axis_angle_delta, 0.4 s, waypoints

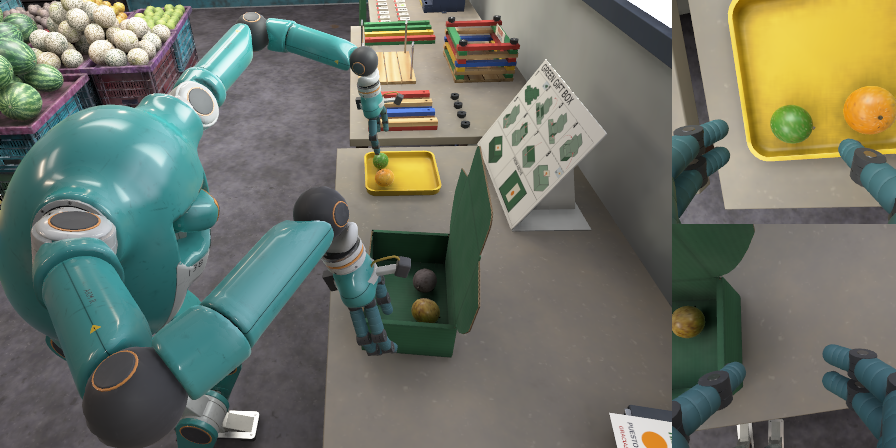R 526 -209 180, 37 1 -93, -1 -100 -1, 59, tips 0 -39 145, 12 38 147, -12 38 146. L 479 522 102, 17 12 -98, -8 -99 -14, 85, tips 0 51 145, 12 -50 147, -12 -50 146. Base. Camera 535 -711 790, -12 77 -63, 99 12 -4

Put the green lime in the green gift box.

right position: 0.0 0.0 0.0; gripper: 5.9; thumb: 0.0 0.0 0.0; index: 0.0 0.0 0.1; middle: 0.0 0.0 0.0
left position: 0.2 -0.1 -3.3; rotation: 0.17 0.12 -0.98 9.5; gripper: 7.3; thumb: 0.0 -0.6 0.0; index: 0.0 0.5 0.0; middle: 0.0 0.6 0.0
